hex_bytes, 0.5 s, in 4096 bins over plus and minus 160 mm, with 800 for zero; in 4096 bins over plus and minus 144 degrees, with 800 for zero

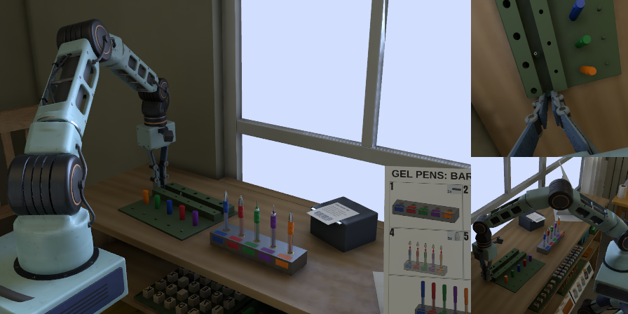R -229 614 1465, 0 100 0, -67 0 -74, 10. Camera 644, 0 34 94, 100 1 0

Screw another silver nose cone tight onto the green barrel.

800806704800800800FF6
